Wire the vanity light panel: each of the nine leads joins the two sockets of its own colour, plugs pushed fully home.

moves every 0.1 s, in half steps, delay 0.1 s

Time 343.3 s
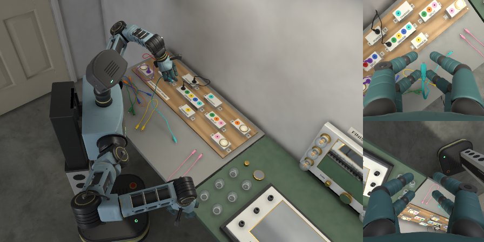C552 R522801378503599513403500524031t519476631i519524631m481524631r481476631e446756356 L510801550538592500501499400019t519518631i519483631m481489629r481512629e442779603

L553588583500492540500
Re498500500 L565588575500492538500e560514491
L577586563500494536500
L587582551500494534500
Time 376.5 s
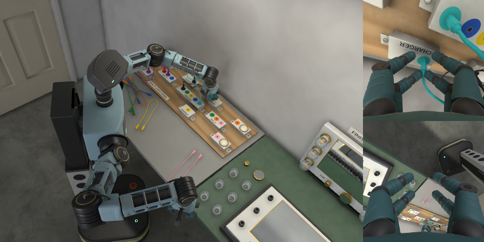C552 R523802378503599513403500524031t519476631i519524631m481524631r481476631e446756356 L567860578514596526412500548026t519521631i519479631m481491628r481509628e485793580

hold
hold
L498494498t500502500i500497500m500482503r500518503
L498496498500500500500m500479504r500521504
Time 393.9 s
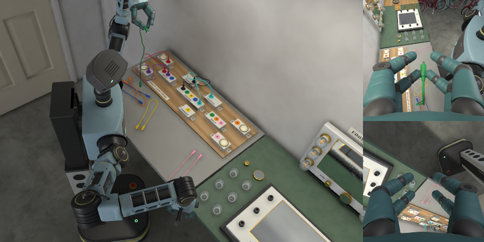C552 R522801378503599513403500524031t519476631i519524631m481524631r481476631e446756356 L477731558540558429413500451022t519519631i519481631m481489629r481511629e441774602

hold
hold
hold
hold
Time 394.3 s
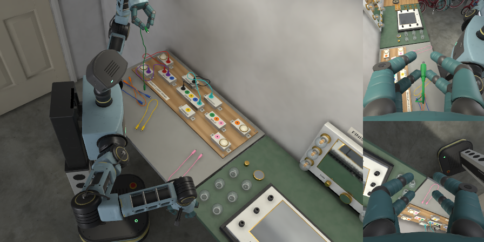C552 R522801378503599513403500524031t519476631i519524631m481524631r481476631e446756356 L477731558540558429413500451022t519519631i519481631m481489629r481511629e441774602

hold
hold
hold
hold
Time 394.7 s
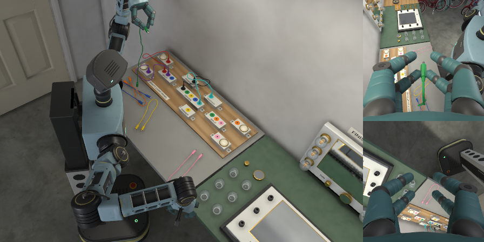C552 R522801378503599513403500524031t519476631i519524631m481524631r481476631e446756356 L477731558540558429413500451022t519519631i519481631m481489629r481511629e441774602

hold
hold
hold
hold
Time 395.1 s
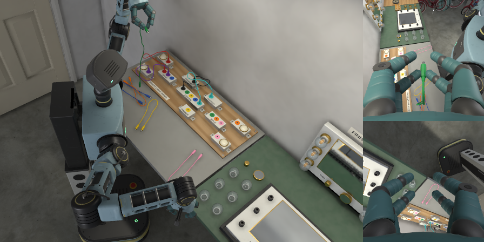C552 R522801378503599513403500524031t519476631i519524631m481524631r481476631e446756356 L477731558540558429413500451022t519519631i519481631m481489629r481511629e441774602

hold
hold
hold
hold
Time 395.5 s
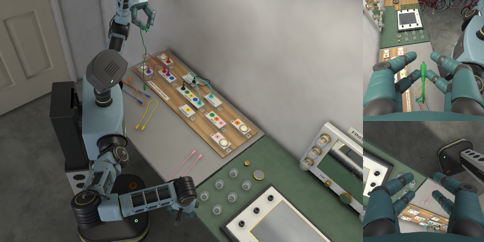C552 R522801378503599513403500524031t519476631i519524631m481524631r481476631e446756356 L477731558540558429413500451022t519519631i519481631m481489629r481511629e441774602

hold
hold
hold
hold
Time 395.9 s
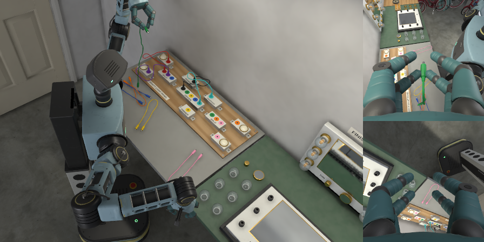C552 R522801378503599513403500524031t519476631i519524631m481524631r481476631e446756356 L477731558540558429413500451022t519519631i519481631m481489629r481511629e441774602

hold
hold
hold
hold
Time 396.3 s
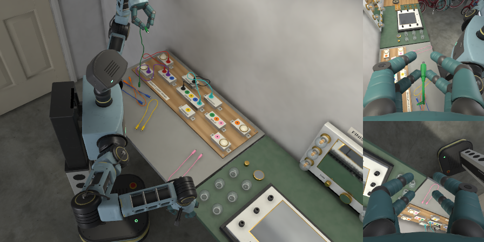C552 R522801378503599513403500524031t519476631i519524631m481524631r481476631e446756356 L477731558540558429413500451022t519519631i519481631m481489629r481511629e441774602

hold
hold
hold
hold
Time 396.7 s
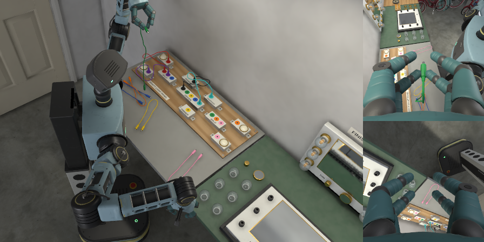C552 R522801378503599513403500524031t519476631i519524631m481524631r481476631e446756356 L477731558540558429413500451022t519519631i519481631m481489629r481511629e441774602

L504502492502498500500
L512502484502494500500
L530504468506486502500
L545506453508478504500
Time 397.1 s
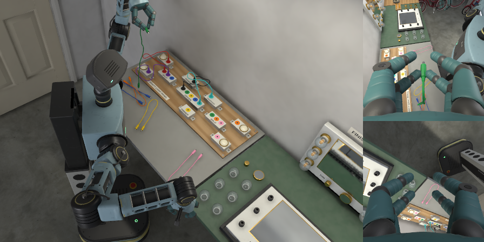C552 R522801378503599513403500524031t519476631i519524631m481524631r481476631e446756356 L478732557540559430413500450022t519519631i519481631m481489629r481511629e441774602

L563510433512470508500
L577514419512464510500
L587514409512460512500
L591514405512460512500
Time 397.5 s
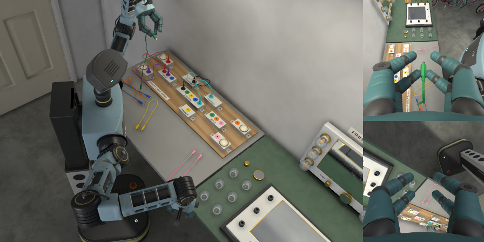C552 R522801378503599513403500524031t519476631i519524631m481524631r481476631e446756356 L488733547548565440422500437022t519519631i519481631m481489629r481511629e449770600

L593514403512458512500e575442453
L593516403512458514500e563434447
L593516405512456514500e559430439
L591516407510458514500e553428431
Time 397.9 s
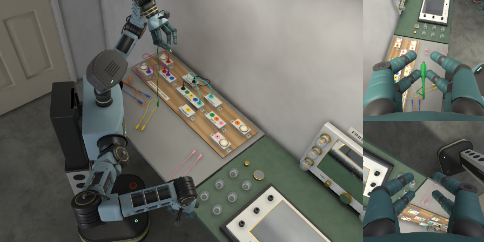C552 R522802378503599513403500524031t519476631i519524631m481524631r481476631e446756356 L505736531554573458439500421022t519519631i519481631m481489629r481511629e463761593

L593516409510458514500e551428421
L593520411508456516500e553434411
L593526415506456516500e555444405
L587540421506456518500e543452408
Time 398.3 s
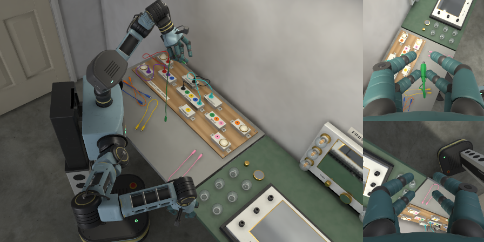C552 R522802378503599513403500524031t519476631i519524631m481524631r481476631e446756356 L522740516554581477461500408022t519519631i519481631m481489629r481511629e472748580

L575562437504460518500e535472426
L558586459504462518500e531494450
L530606494502470518500
L502616522500476516500
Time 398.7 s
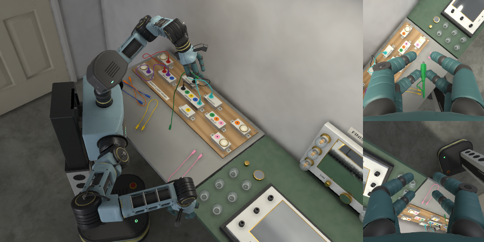C552 R522802378503599513403500524031t519476631i519524631m481524631r481476631e446756356 L535749504548588493484501401022t519519631i519481631m481489629r481511629e479742566

L473612550500482514500
L453598569500484512500
L437584579500486510500
L427572585500488510500e445542583
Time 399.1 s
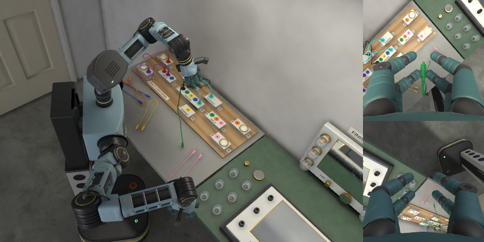C552 R522802378503599513403500524031t519476631i519524631m481524631r481476631e446756356 L534769510541591499497500400022t519519631i519481631m481489629r481511629e480750574

L421562589500490510500
L419554593500490510500
L419550595500490508500
L421550597500490508500
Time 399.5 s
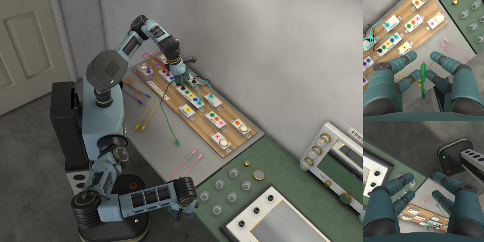C552 R522802378503599513403500524031t519476631i519524631m481524631r481476631e446756356 L521781525537593501504500400022t519519631i519481631m481489629r481511629e469758588

L427554599500490510500
L435558601500490512500
L449566603500490514500
L467572604498488516500
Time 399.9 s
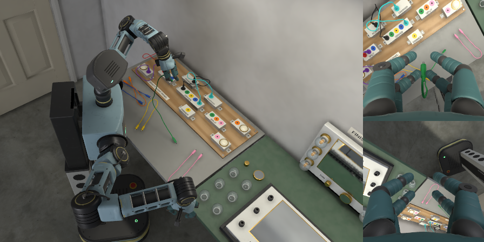C552 R522802378503599513403500524031t519476631i519524631m481524631r481476631e446756356 L509790542532595503510500400022t519519631i519481631m481489629r481511629e452768599

L489580604498488520500
L511584602498488522500
L531588596498490524500
L545590589496490526500
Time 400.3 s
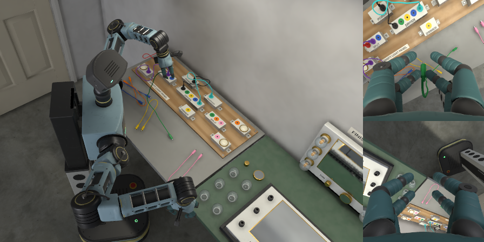C552 R522801378503599513403500524031t519476631i519524631m481524631r481476631e446756356 L506806561520598503517499401022t519519631i519481631m481489629r481511629e438778603

L557590585496490526500
L565590581496492526500
L573588575496494524500e568500489
L579586569496494524500
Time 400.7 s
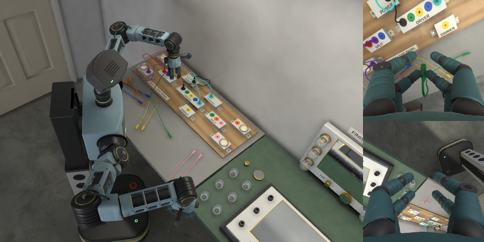C552 R522802378503599513403500524031t519476631i519524631m481524631r481476631e446756356 L514819574506600501522499402022t519519631i519481631m481489629r481511629e442780603

L587584559496496524500
L591586551496498524500
L586586541496500524500
L574586531496500522500
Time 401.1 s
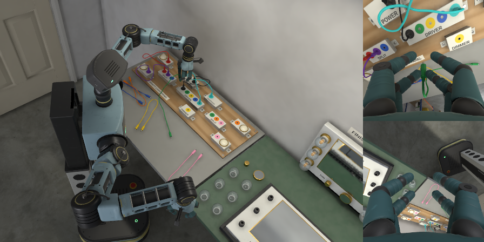C552 R522801378503599513403500524031t519476631i519524631m481524631r481476631e446756356 L528835585490599497524500403022t519519631i519481631m481489629r481511629e458781599

L550580521496500520500
L530570512496500516500
L514552506498500510500
L506534502500500506500
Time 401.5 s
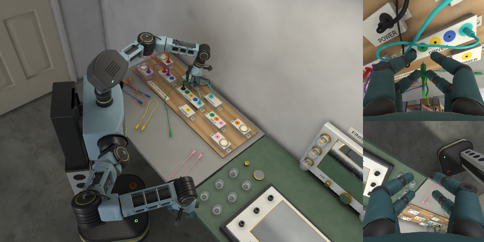C552 R522802378503599513403500524031t519476631i519524631m481524631r481476631e446756356 L538849589476597494525500403022t519519631i519481631m481489629r481511629e474786591

L500518500
hold
hold
hold
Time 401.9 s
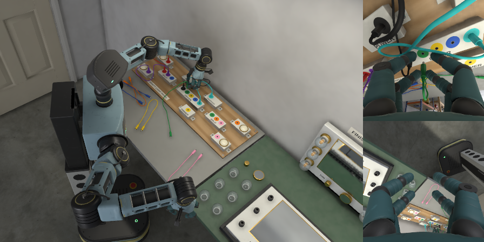C552 R522802378503599513403500524031t519476631i519524631m481524631r481476631e446756356 L538854589473596494525500403022t519519631i519481631m481489629r481511629e477788588

hold
hold
L500498500
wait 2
L498498500
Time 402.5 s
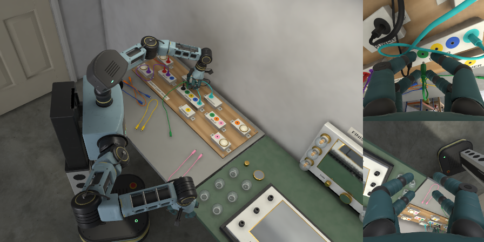C552 R522802378503599513403500524031t519476631i519524631m481524631r481476631e446756356 L539853589473596494525500403022t519519631i519481631m481489629r481511629e478788588

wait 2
L502508502498500504500
L506518502498500508500
L510526504496502510500
L510526504498502510500
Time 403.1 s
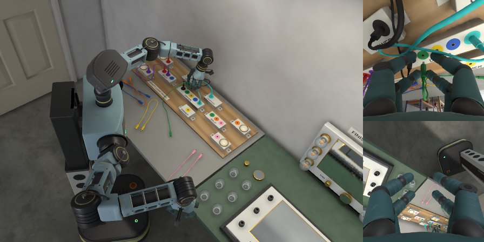C552 R522801378503599513403500524031t519476631i519524631m481524631r481476631e446756356 L539855590471595493525500403022t519519631i519481631m481489629r481511629e480789586

L504524502
L498518500500500504500
L492512500
L490508500
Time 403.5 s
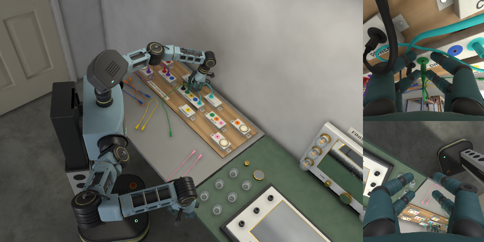C552 R522802378503599513403500524031t519476631i519524631m481524631r481476631e446756356 L540859590466594492524500403022t519519631i519481631m481489629r481511629e485792581

L490506498
L492506498
L496506500
L500506500
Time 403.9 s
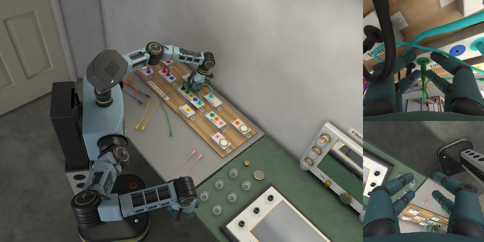C552 R522802378503599513403500524031t519476631i519524631m481524631r481476631e446756356 L539860590466594492524500403022t519519631i519481631m481489629r481511629e484792582

L500510500
L498514500
hold
L496510502
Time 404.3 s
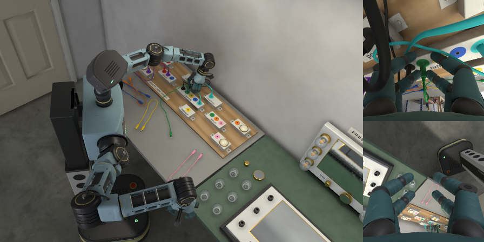C552 R522802378503599513403500524031t519476631i519524631m481524631r481476631e446756356 L539862590466594492524500403022t519519631i519481631m481489629r481511629e484793581

hold
hold
hold
L498508502
hold
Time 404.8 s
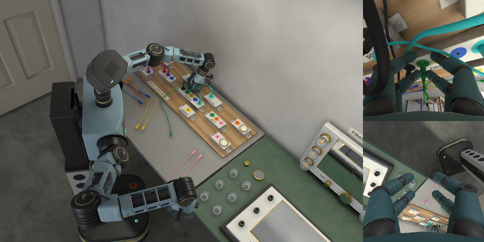C552 R522802378503599513403500524031t519476631i519524631m481524631r481476631e446756356 L539862590466594492524500403022t519519631i519481631m481489629r481511629e485793581

L500508504
hold
hold
hold
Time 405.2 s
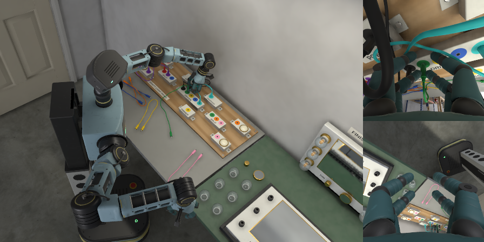C552 R522802378503599513403500524031t519476631i519524631m481524631r481476631e446756356 L540862590466594492524500403022t519519631i519481631m481489629r481511629e485794580

L498502500t500502500i500498500m500495501r500505501
L498498498m500486502r500513502
L498498498500500500500t500502500m500485502r500515502
L498494500m500489502r500510502
L496488500502500496500m500498500r500502500
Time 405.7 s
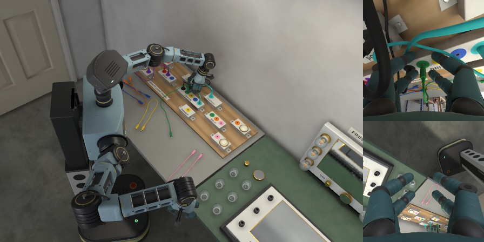C552 R522802378503599513403500524031t519476631i519524631m481524631r481476631e446756356 L540862590466594492524500403025t519521631i519479631m481478631r481522631e485793581

L494484498502500492500m500502500r500498500
L492480498502500490500e476478528
L492480498500500492500
L492486500500500494500
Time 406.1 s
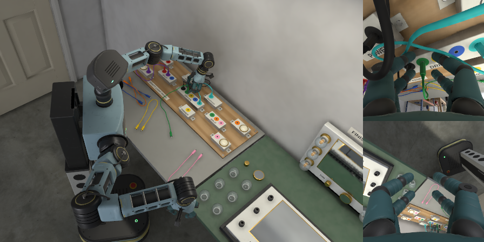C552 R522801378503599513403500524031t519476631i519524631m481524631r481476631e446756356 L539860590469595493524501403026t519521631i519479631m481478631r481522631e482791584

hold
hold
hold
hold
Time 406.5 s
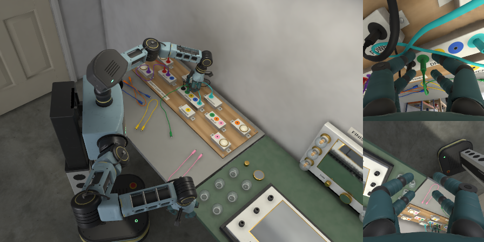C552 R522802378503599513403500524031t519476631i519524631m481524631r481476631e446755356 L539858590472596493524500403026t519521631i519479631m481478631r481522631e480790586

Lm500512499r500488499
Lm500517494r500483494
Lm500517494r500483494
Lm500517493r500484493
Lm500515493r500485493
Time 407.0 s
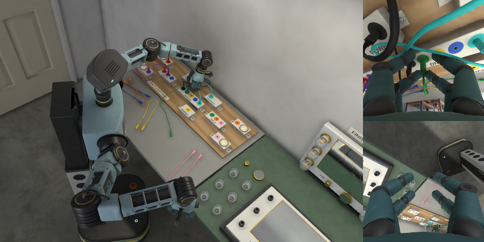C552 R522801378503599513403500524031t519476631i519524631m481524631r481476631e446755356 L539858590472596493524500403026t519521631i519479631m481491628r481509628e480790586

Lm500516491r500484491
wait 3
L500500500m500515492
L500504500
L500510500
L498518500
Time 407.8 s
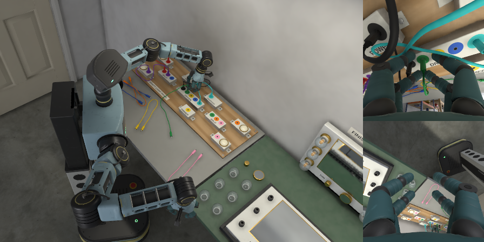C552 R522801378503599513403500524031t519476631i519524631m481524631r481476631e446755356 L539859590472596493524500403026t519521631i519479631m481492628r481509628e480790586

L498524500
L496528502
L498532502
L498534504
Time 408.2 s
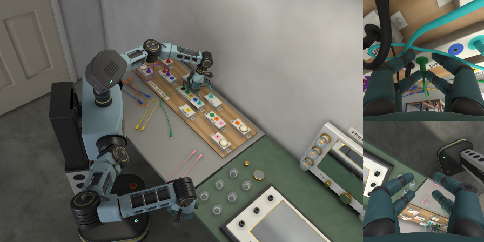C552 R522802378503599513403500524031t519476631i519524631m481524631r481476631e446755356 L539860589471595493524500403026t519521631i519479631m481492627r481509627e481791585

L498530502
L498530502
hold
hold
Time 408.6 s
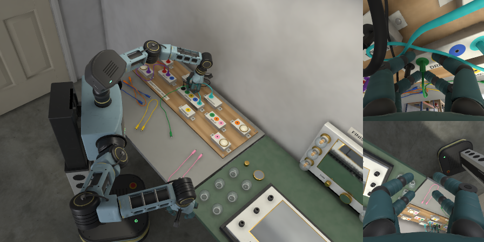C552 R521802378503599513403500524031t519476631i519524631m481524631r481476631e446755356 L538861589471595493524500403026t519521631i519479631m481491626r481507625e482792584

hold
L500514504
L502500502
L502490502
